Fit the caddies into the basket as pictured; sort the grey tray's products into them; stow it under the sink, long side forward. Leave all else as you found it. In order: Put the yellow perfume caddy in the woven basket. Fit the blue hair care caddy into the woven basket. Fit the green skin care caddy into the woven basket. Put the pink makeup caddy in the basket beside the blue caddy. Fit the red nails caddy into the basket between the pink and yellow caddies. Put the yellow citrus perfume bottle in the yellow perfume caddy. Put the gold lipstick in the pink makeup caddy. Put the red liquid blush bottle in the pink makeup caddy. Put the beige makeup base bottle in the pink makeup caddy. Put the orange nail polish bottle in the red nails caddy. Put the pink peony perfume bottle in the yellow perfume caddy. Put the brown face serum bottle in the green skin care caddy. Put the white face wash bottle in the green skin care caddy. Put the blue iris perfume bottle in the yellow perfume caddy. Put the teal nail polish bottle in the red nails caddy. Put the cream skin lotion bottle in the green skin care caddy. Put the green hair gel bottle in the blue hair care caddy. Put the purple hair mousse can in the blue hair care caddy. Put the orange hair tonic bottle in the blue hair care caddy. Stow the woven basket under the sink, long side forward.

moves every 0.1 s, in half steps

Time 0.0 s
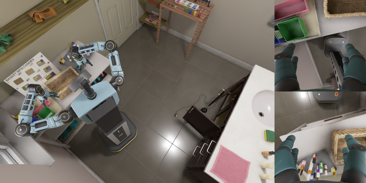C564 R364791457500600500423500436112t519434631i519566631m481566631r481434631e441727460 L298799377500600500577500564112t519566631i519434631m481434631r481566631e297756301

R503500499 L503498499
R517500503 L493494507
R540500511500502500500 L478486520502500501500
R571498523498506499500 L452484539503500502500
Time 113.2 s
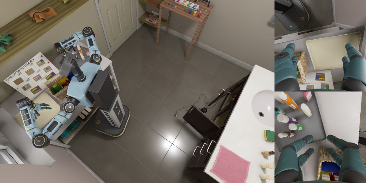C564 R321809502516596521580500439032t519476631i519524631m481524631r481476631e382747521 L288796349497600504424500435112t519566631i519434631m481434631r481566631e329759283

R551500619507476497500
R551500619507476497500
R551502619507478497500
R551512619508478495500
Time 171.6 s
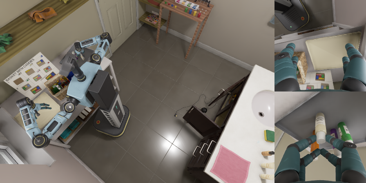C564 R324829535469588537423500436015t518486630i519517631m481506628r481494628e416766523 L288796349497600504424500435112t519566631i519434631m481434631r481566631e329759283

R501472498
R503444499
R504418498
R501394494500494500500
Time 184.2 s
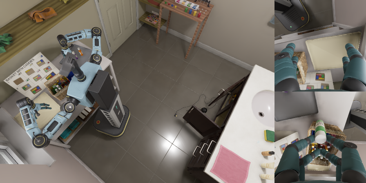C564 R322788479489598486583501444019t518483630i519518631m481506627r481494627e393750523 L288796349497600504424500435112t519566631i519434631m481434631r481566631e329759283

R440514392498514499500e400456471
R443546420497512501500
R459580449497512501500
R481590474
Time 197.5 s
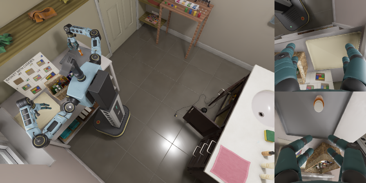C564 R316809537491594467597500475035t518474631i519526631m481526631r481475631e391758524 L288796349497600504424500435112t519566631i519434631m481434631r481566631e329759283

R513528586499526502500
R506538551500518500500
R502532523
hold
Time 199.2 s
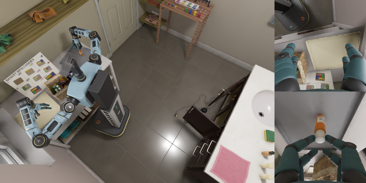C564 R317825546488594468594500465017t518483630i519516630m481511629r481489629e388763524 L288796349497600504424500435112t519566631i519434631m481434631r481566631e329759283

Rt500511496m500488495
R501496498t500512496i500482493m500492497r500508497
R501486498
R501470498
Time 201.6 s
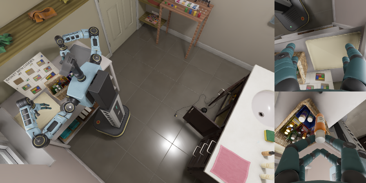C564 R324786468506594468599500517016t518484630i519516630m481506627r481494627e387748522 L288796349497600504424500435112t519566631i519434631m481434631r481566631e329759283

R440530399497474501500
R451556420497476501500e411494466
R469572451497482501500
R489570477497488501500
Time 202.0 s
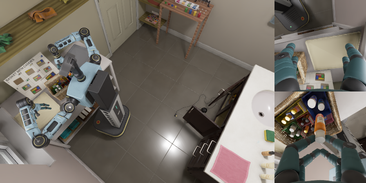C564 R315794453511594469595499531016t518484630i519516630m481506627r481494627e370746517 L288796348497600504424500435112t519566631i519434631m481434631r481566631e329759283

R500548493
hold
hold
hold
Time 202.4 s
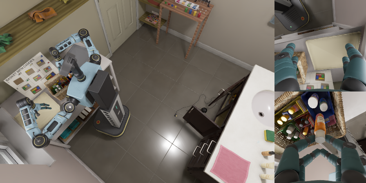C564 R315800452512594468594500534016t518484630i519516630m481506627r481494627e369748517 L288796349497600504424500435112t519566631i519434631m481434631r481566631e329759283

hold
R500514504499500502500
R499534509
R501560510
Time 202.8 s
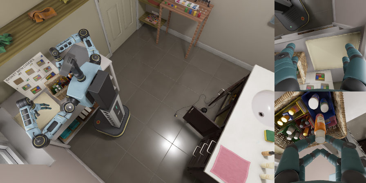C564 R314802453511594467594500534016t518484630i519516630m481506627r481494627e369750517 L288796349497600504424500435112t519566631i519434631m481434631r481566631e329759283

R501580506
R502584501
R503580499
R503562499e492514497
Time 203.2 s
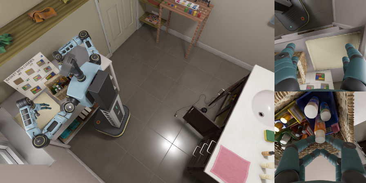C564 R314817454512594467594500534016t518484630i519516630m481506627r481494627e368755517 L288796349497600504424500435112t519566631i519434631m481434631r481566631e329759283

R504546500t500508497i500486494m500494497r500506497e496512500
R504524500t500503499i500495498m500498499r500502499e495502497
R502510501t500499500i500501500m500501500r500499500e497502498
R502502501t500497500i500503500m500503500r500497500e498502499
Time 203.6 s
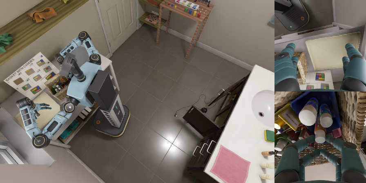C564 R314823453511594467594500534018t518483630i519518631m481507627r481493627e368756517 L288796349497600504424500435112t519566631i519434631m481434631r481566631e329759283

Rt500496500i500504500m500504500r500496500
hold
Ri500501500m500505501r500495501
Rm500507502r500493502
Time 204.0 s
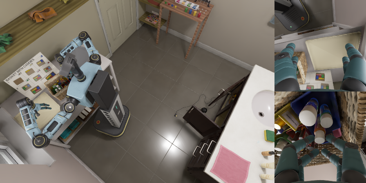C564 R314823454511594468594500534025t518479630i519521631m481511628r481489628e368757517 L288796349497600504424500435112t519566631i519434631m481434631r481566631e329759283

Rt500500501i500500501m500508503r500492503
Rt500499501m500508503r500492503
Ri500501501m500506502
Ri500501500m500504501r500496501
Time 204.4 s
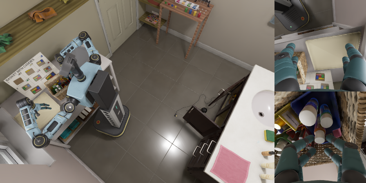C564 R314823454511594467594500534026t518479631i519521631m481519631r481481631e368757517 L288796349497600504424500435112t519566631i519434631m481434631r481566631e329759283

hold
hold
R503476499501502503500m500501500
R501454498501506506500i500498500m500499500r500501500
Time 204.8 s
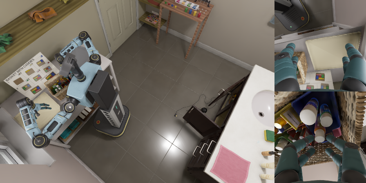C564 R314821453510594468594501533027t518479631i519522631m481521631r481479631e368756517 L288796349497600504424500435112t519566631i519434631m481434631r481566631e329759283

R501438491506524518500t500504499i500493498m500494498r500506498
R499438483510544530500t500501500i500499500m500499500r500501500
R497448470515560537500
R494464461520566540500
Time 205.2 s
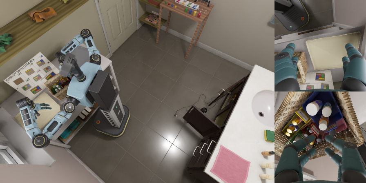C564 R313811450485596475598517507023t518480631i519520631m481519631r481481631e373751519 L288796349497600504424500435112t519566631i519434631m481434631r481566631e329759283

R489480453522568540500
R487490449525568539500
R484496446529568537500e397438415
R484498443531566533500
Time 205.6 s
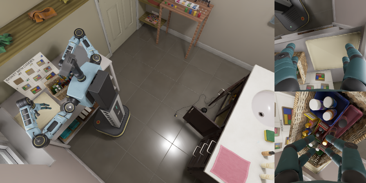C564 R310809442459591504587541473024t518480631i519520631m481520631r481480631e363742511 L288796349497600504424500435112t519566631i519434631m481434631r481566631e329759283

R483498445528556527500
R485500453522544521500
R492500471513526513500
R498500487
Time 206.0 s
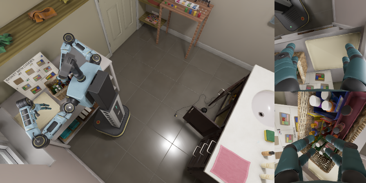C564 R307809435453584527574554460024t518480631i519520631m481520631r481480631e346736491 L288796348497600504424500435112t519566631i519434631m481434631r481566631e329759283

hold
hold
hold
B500501499
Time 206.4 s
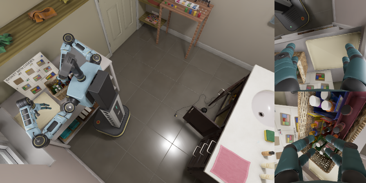C564 R307809435452584527573555459024t518480631i519520631m481520631r481480631e345736490 L288796349497600504424500435112t519566631i519434631m481434631r481566631e329759283

B497507490
B493518474
B488530457
B485538444
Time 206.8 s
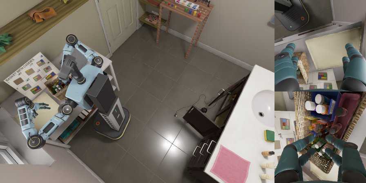C564 R311809434455584531569554452024t518480631i519520631m481520631r481480631e353736486 L285796350497600504419500442112t519566631i519434631m481434631r481566631e322759281

B483543438
B484543439
B486538445
B489529457
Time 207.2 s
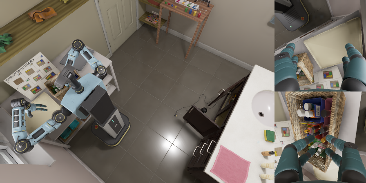C564 R319809428461584539560555441024t518480631i519520631m481520631r481480631e370736473 L278796350498600505410501457112t519566631i519434631m481434631r481566631e302759277

B493517474
hold
hold
hold
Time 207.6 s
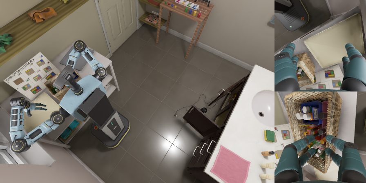C564 R320809428462584539558554439024t518480631i519520631m481520631r481480631e374736470 L278796351498600504408500460112t519566631i519434631m481434631r481566631e297759277

hold
hold
hold
hold
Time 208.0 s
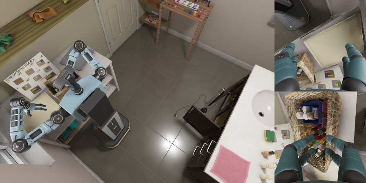C564 R320809427462584539558554440024t518480631i519520631m481520631r481480631e374736470 L277796351498600505409500460112t519566631i519434631m481434631r481566631e297759276

hold
hold
hold
R503498499
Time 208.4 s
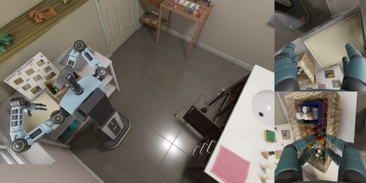C564 R320809428462584539558554440024t518480631i519520631m481520631r481480631e374736470 L277796351498600505408500460112t519566631i519434631m481434631r481566631e297759277

hold
R503508502
R501532506
R502560508
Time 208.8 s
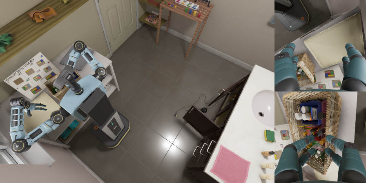C564 R320812428462584539558554440024t518480631i519520631m481520631r481480631e373737470 L277796351498600505408500460112t519566631i519434631m481434631r481566631e297759276

R501590506
R502600504
R504588500
R504562500e479530489
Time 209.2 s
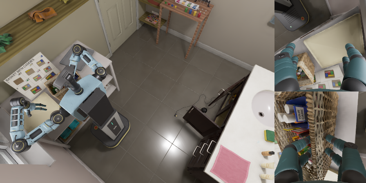C564 R320829429463584540558554440024t518480631i519520631m481520631r481480631e368745469 L277796351498600505408500460112t519566631i519434631m481434631r481566631e297759276

R506534499e488512493
R503512499e497504501
Re501502503
Rt500505500i500495500m500495500r500504500
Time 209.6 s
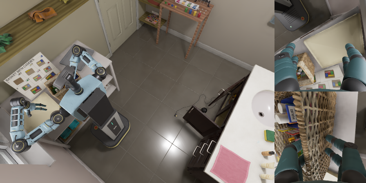C564 R320832429462584539558554440024t518480631i519520631m481520631r481480631e366747468 L277796351498600505408500460112t519566631i519434631m481434631r481566631e297759276

R502500501
Rt500505500i500495500r500505500
Rt500505500i500495500m500495500r500505500
Rt500505500i500495500m500495500r500504500
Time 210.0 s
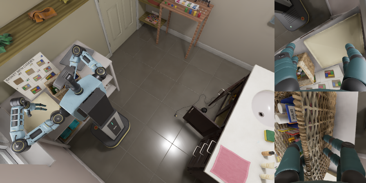C564 R320832429462584539558554440011t518487631i519514631m481514631r481486631e366747468 L277796351498600505408500460112t519566631i519434631m481434631r481566631e297759276

Rt500505500i500495500r500504500
Rt500499500i500499500m500501500r500505500
Rt500503499i500495498m500495498r500504499
Rt500514494i500479490m500479490r500519491
Rt500524487i500466478m500466479r500532479
Rt500527483i500462472m500463473r500537473
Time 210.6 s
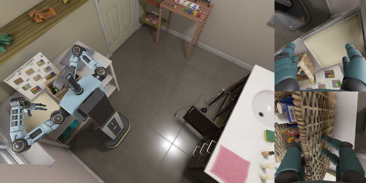C564 R320832429463584539559554439004t518490630i519510630m481510630r481490630e367747468 L277796351498600505408500460112t519566631i519434631m481434631r481566631e297759276

Rt500526484i500463473m500464474
Ri500464474m500465475
Rt500525485
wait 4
R504496500
R506496501
hold
hold
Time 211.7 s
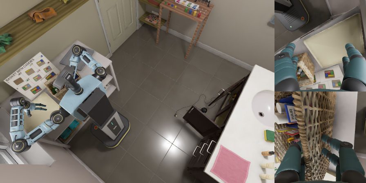C564 R320832429463585538559553439004t518490630i519510630m481510630r481490630e367747469 L277796351498600505409500460112t519566631i519434631m481434631r481566631e297759276

hold
R504490500505500508500
R506484499508500514500
R506478499507500519500
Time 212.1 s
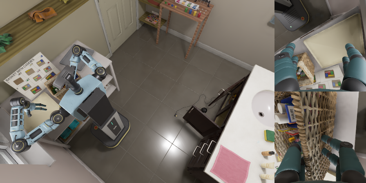C564 R320831429461583539557556440004t518490630i519510630m481510630r481490630e367747468 L277796351498600504408500460112t519566631i519434631m481434631r481566631e297759276

R506474499507500519500
R504468498
R503464499
hold
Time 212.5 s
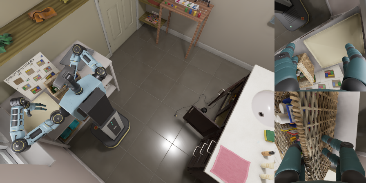C564 R320828429459582539556557440005t518490630i519511630m481511630r481490630e368746469 L277796351498600505408500460112t519566631i519434631m481434631r481566631e297759276

R507472497
hold
hold
hold
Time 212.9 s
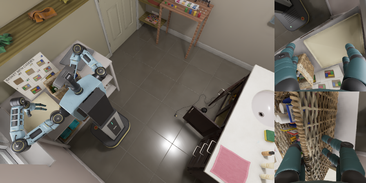C564 R321826429459583539556556440005t518490630i519511630m481511630r481490630e369745469 L277796351498600504408500460112t519566631i519434631m481434631r481566631e297759276

R506476499
R506464499508500510500
R508460498508504510500
R511466497508506510500
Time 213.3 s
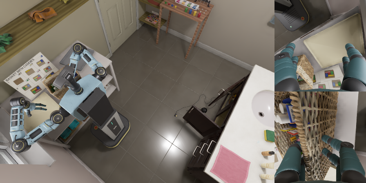C564 R321822429460583540556556439005t518490630i519511630m481511630r481490630e370743470 L277796351498600504408500460112t519566631i519434631m481434631r481566631e297759276

R515472495510510511500
R518472494510514511500
R523472493509520512500
R526470492507524511500
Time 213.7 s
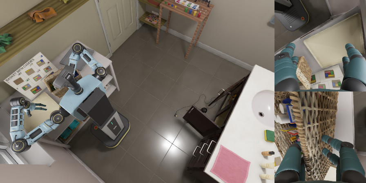C564 R324819428465583544551556435005t518490630i519511630m481511630r481490630e369742469 L277796351498600504409500460112t519566631i519434631m481434631r481566631e297759276

R529472495509528512500
R528474496510532511500e480492476
R529480499510536511500e478496475
R528482503509538508500e480498476
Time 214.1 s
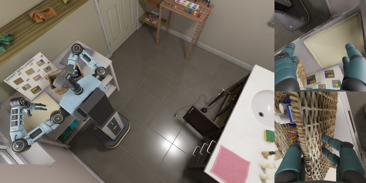C564 R328816428474583550536556426005t518490630i519511630m481511630r481490630e367742467 L277796351498600504408500460112t519566631i519434631m481434631r481566631e297759276

R528484508511538509500e482500480
R528486512511538509500e486500484
R524486517511538509500e490500486
R523486524512538507500e495494492
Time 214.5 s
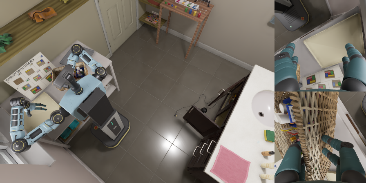C564 R333816431487583555518556419005t518490630i519511630m481511630r481490630e367743467 L277796351498600504408500460112t519566631i519434631m481434631r481566631e297759276

R522486530513538506500e499484490
R520488536513538506500e504472490
R520488543513538506500e509474496
R523488550513538506500e514482504
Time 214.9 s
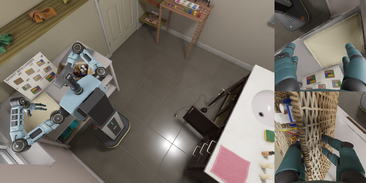C564 R336815438500583556499556417005t518490630i519511630m481511630r481490630e369741468 L277796351498600505408500460112t519566631i519434631m481434631r481566631e297759276

R527488559514540504500e521492515
R530490566514540504500e527496521
R536492574513538501500e537498528
R544492581513534501500e547496531
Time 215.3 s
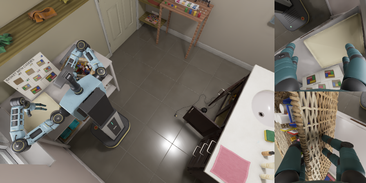C564 R342816451514583555480556420005t518490630i519511630m481511630r481490630e377741474 L277796351498600505408500460112t519566631i519434631m481434631r481566631e297759276

R552494584513530501500e558498536
R560494582515524502500e563496532
R566498576514518500500e565500528
R566496569514512500500e567502525
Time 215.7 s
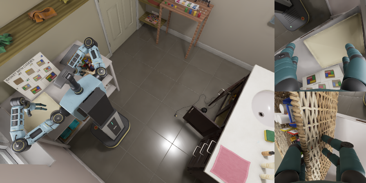C564 R352817466521583552468556424005t518490630i519511630m481511630r481490630e392741482 L277796351498600504408500460112t519566631i519434631m481434631r481566631e297759276

R559496553e559514522
R547494538e542510512
R529492518e514506504
R513488506514500497500e490500496
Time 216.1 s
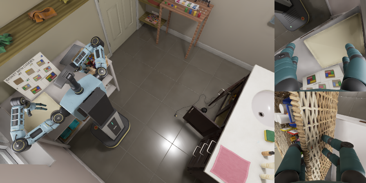C564 R360818473521583552466556424005t518490630i519511630m481511630r481490630e404744487 L278796352498600504408500460112t519566631i519434631m481434631r481566631e297759276

Re476494492
hold
R499490494518500497500
R500490496521500497500
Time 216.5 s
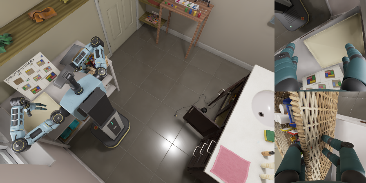C564 R360818473522582553466557425005t518490630i519511630m481511630r481490630e404744487 L277796351498600504409500460112t519566631i519434631m481434631r481566631e297759276

R500488496523500498500
R501488494
R501488494518500497500
hold
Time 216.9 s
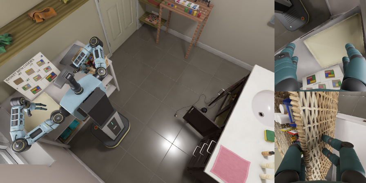C564 R360818473522580556466560427005t518490630i519511630m481511630r481490630e402744486 L277796351498600504408500460112t519566631i519434631m481434631r481566631e297759276

hold
R502488497515500498500 B499500499
B494496489
B486491472
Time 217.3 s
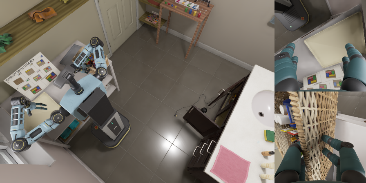C564 R363818474524579556465561428005t518490630i519511630m481512630r481491630e404744486 L278796354499600505408501462112t519566631i519434631m481434631r481566631e298759277

B480487459
B478487457
R508490498 B483490468
B493495485
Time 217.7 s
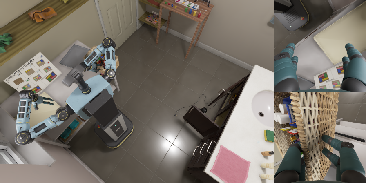C564 R388818476530580553457560433005t518491630i519512630m481511630r481490631e428744483 L290795366498600504404499472112t519566631i519434631m481434631r481566631e298759288

B500499496
B503500496
B503499490
B504498484
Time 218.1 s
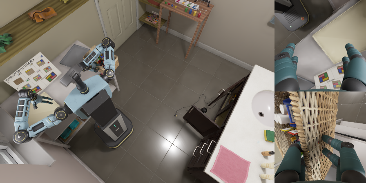C564 R386818477531579552456561434005t518490630i519511630m481512630r481491630e430744483 L286796369499600505403501474112t519566631i519434631m481434631r481566631e296759291

B504496480
B505495476
B506495471
B507494467
